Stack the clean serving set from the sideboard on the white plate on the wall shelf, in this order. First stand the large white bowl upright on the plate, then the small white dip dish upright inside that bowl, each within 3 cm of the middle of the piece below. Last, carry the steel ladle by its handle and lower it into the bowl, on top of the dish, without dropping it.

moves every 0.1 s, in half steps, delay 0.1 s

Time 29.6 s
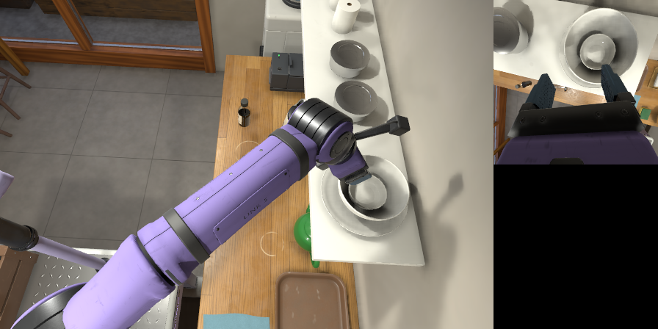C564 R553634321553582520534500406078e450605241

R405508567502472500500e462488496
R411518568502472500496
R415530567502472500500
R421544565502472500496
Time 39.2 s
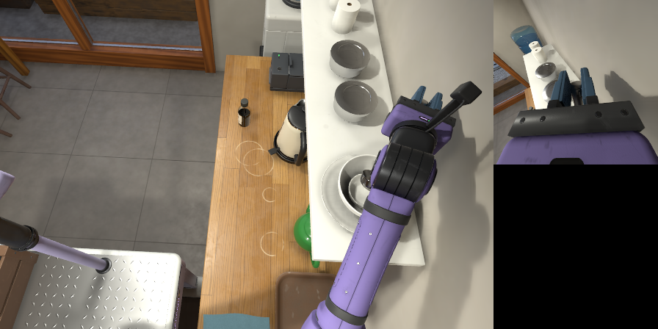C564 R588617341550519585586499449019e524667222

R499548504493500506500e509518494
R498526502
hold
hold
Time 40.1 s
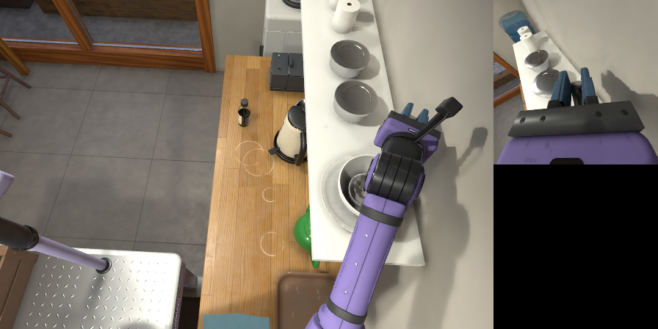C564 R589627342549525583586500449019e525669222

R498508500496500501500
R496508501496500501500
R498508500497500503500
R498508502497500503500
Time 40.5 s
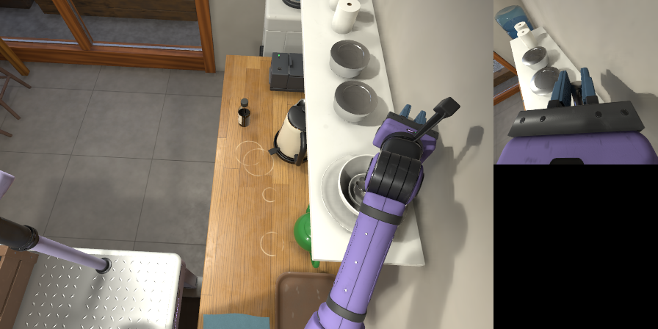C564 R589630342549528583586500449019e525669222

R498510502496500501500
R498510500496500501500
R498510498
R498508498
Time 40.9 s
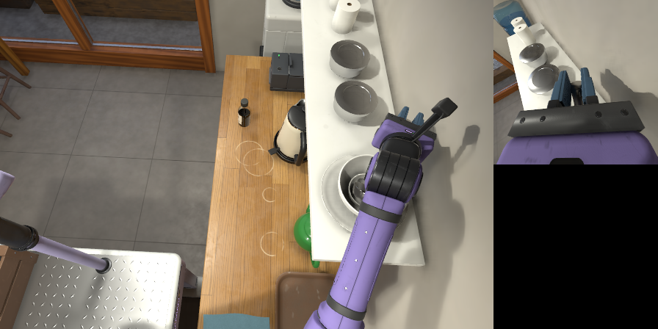C564 R589632343549530582586500449019e525670222

R498496498
hold
R496494501
hold
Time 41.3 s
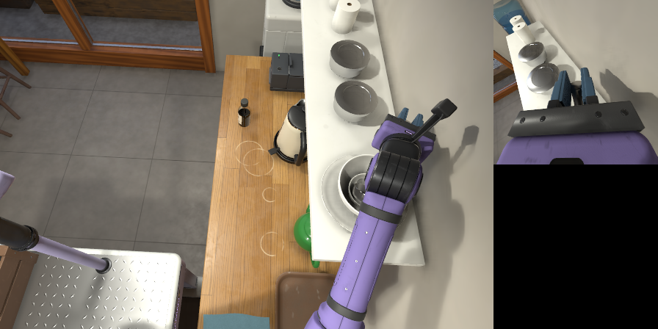C564 R589633343548531582586500449019e525670222

hold
hold
R498498498500500500525
hold
hold
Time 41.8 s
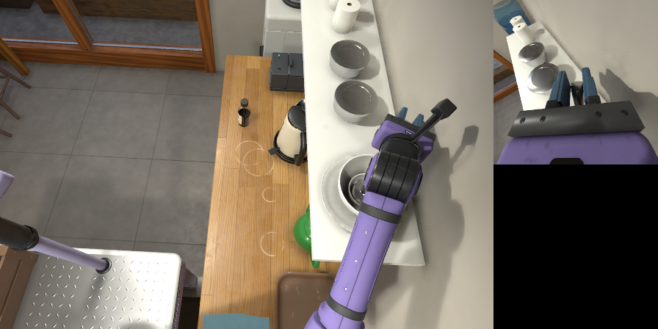C564 R589633343548530582586500449044e525670222

hold
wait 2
R496496499
R493484495
R490468490
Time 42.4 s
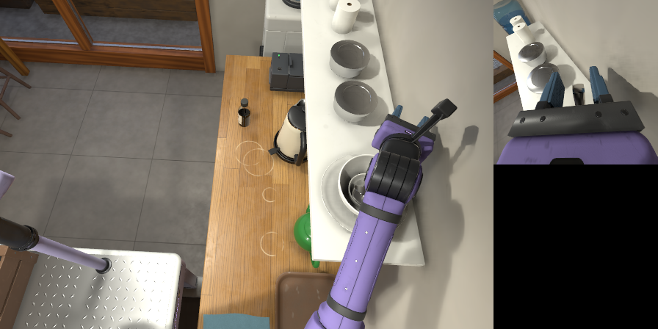C564 R589632343548531582586500449044e525669222

R479452482
R466444477e491472488
R437450477e491474471
R412466481e494476456
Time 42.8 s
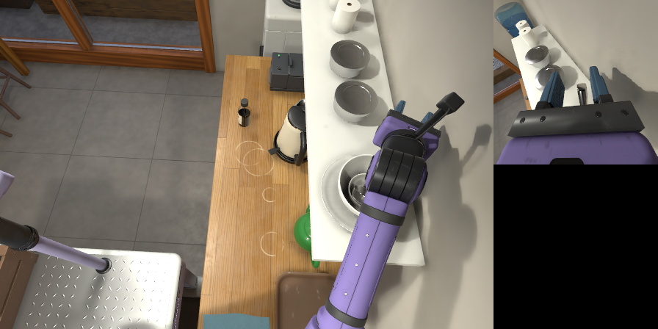C564 R586624339549530582586500449044e523664220

R397476482e493474450
R396486485e492476455
R409490488e492480463
R424492491e492482473
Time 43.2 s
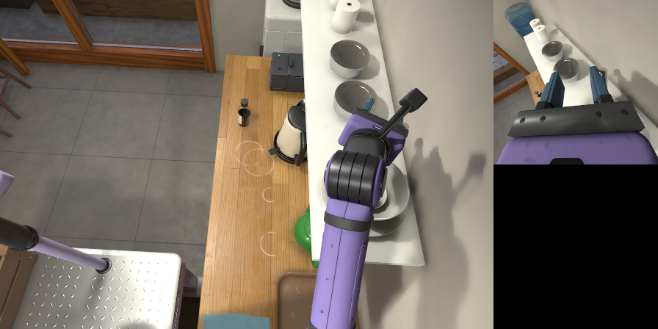C564 R565618336549530582586500449044e521659210

R452496495
hold
hold
hold
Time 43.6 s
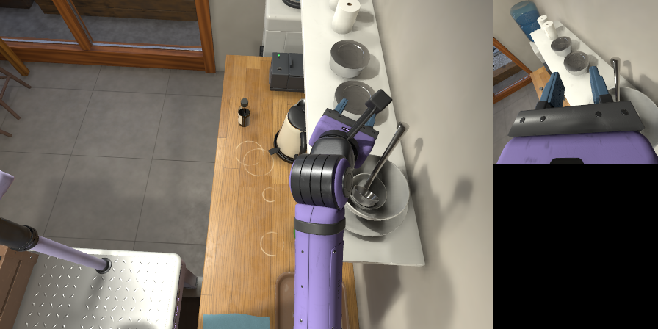C564 R555617334549530582586500449044e520656206

hold
hold
hold
hold
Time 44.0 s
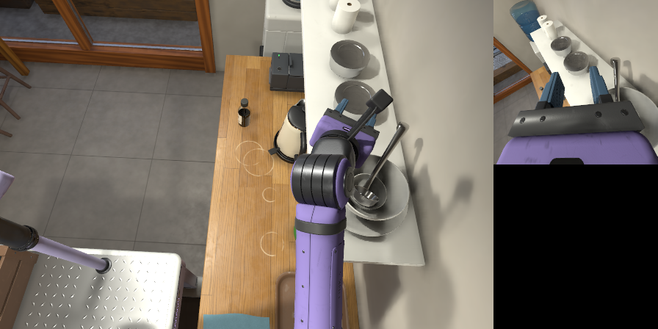C564 R555617334548530582586500449044e520656206

hold
hold
hold
hold
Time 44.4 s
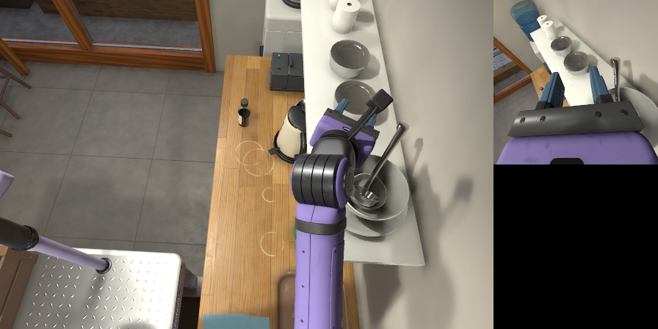C564 R555617334548530582586500449044e520656206

done
